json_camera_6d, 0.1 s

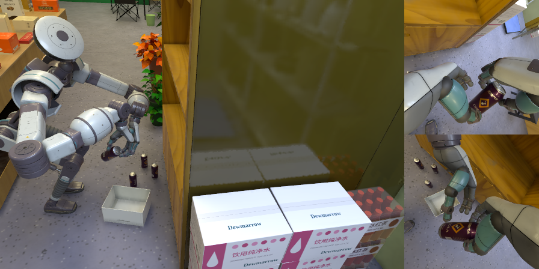R -461 84 1467, -60 78 19, 71 41 57, 49, tips 22 24 153, 31 93 155, 6 93 154. L -460 71 1540, -70 58 -42, -54 -81 -21, 72, tips 21 -12 153, 30 -104 155, 6 -104 154. Base. Camera 1657, 7 -82 -56
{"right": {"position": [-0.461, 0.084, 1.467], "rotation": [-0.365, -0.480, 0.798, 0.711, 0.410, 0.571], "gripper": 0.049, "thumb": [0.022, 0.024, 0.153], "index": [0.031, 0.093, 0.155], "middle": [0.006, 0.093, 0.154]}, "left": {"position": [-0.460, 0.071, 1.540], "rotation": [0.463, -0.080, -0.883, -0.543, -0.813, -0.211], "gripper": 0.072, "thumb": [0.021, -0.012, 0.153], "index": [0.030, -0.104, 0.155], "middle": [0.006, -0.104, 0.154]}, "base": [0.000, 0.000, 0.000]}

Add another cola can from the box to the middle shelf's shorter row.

{"right": {"position": [-0.461, 0.083, 1.467], "rotation": [-0.364, -0.482, 0.797, 0.709, 0.411, 0.573], "gripper": 0.034, "thumb": [0.024, 0.054, 0.145], "index": [0.030, 0.072, 0.150], "middle": [0.006, 0.083, 0.151]}, "left": {"position": [-0.484, 0.092, 1.524], "rotation": [0.458, -0.086, -0.885, -0.549, -0.810, -0.205], "gripper": 0.073, "thumb": [0.022, -0.011, 0.153], "index": [0.030, -0.105, 0.155], "middle": [0.006, -0.104, 0.154]}, "base": [0.000, 0.000, 0.000]}
